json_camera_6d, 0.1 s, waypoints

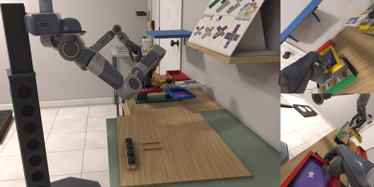R 24 -47 1568, -4 95 29, -39 -29 88, 7, tips 16 36 124, 24 59 126, 7 58 126, -10 43 56, -22 42 51. L -31 -229 1862, 7 95 31, -99 10 -6, 7, tips 14 -33 124, 23 -55 126, 5 -56 125, -10 -43 56, -22 -42 51. Base. Camera 517, -2 -95 -31
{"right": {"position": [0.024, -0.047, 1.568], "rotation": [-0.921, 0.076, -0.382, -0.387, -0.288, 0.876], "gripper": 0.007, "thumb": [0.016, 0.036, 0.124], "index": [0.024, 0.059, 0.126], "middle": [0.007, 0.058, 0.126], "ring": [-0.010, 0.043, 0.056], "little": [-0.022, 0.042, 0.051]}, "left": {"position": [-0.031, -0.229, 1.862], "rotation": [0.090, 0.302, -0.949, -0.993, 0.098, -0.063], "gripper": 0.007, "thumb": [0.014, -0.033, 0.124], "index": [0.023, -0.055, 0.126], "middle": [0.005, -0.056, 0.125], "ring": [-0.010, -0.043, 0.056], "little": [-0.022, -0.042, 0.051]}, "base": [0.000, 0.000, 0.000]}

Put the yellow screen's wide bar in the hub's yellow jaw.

{"right": {"position": [0.031, -0.035, 1.529], "rotation": [-0.776, 0.147, -0.613, -0.629, -0.230, 0.742], "gripper": 0.000, "thumb": [0.013, 0.049, 0.119], "index": [0.022, 0.050, 0.123], "middle": [0.006, 0.050, 0.123], "ring": [-0.010, 0.042, 0.056], "little": [-0.022, 0.042, 0.052]}, "left": {"position": [-0.031, -0.230, 1.862], "rotation": [0.094, 0.306, -0.947, -0.993, 0.095, -0.068], "gripper": 0.000, "thumb": [0.016, -0.046, 0.120], "index": [0.022, -0.046, 0.122], "middle": [0.005, -0.049, 0.121], "ring": [-0.010, -0.042, 0.056], "little": [-0.021, -0.041, 0.052]}, "base": [0.000, 0.000, 0.000]}
